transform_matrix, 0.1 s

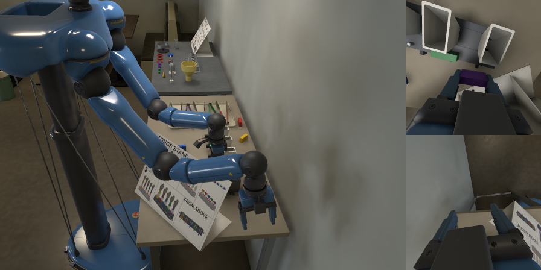R 591 -550 256, 18 -12 -98, -98 -1 -18, 79. L 525 -130 134, 4 -1 -100, 8 -100 1, 57. Base. Camera 328 -1095 992, 11 81 -58, 99 -11 4
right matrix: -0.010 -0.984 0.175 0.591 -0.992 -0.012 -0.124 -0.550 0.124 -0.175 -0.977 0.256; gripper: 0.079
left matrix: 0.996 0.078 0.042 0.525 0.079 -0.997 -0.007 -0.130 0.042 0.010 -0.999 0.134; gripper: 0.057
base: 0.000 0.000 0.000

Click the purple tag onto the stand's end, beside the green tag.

right matrix: -0.010 -0.984 0.175 0.591 -0.992 -0.012 -0.123 -0.550 0.123 -0.175 -0.977 0.256
left matrix: 1.000 0.009 0.015 0.547 0.009 -1.000 0.000 -0.143 0.015 0.000 -1.000 0.125; gripper: 0.047
